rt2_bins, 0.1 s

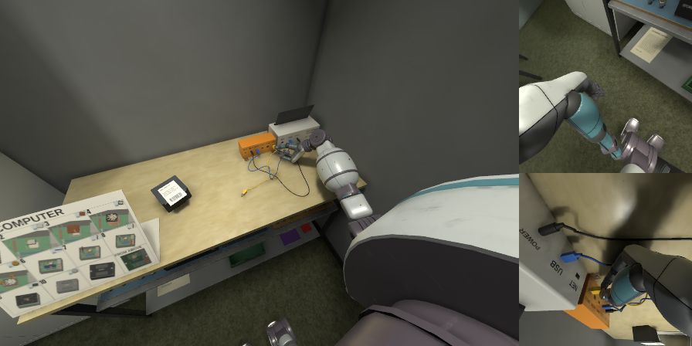R 732 -504 845, 83 56 -11, -17 7 -98, 0, tips 20 46 153, 25 68 155, 9 54 80. L 138 238 651, -18 -44 -88, -40 -79 47, 119, tips 21 14 152, 30 -130 154, 6 -130 154. Base. Head -31 49. Camera 148 -40 1496, 56 -33 -75, -51 -86 0

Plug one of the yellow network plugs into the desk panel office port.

0 129 128 128 128 128 128 255 128 128 128 128 128 128 128 128 128 128 128 128 128 128 128 0 128 128 128 128 128 128 128 128 128 128 128 128 128 128
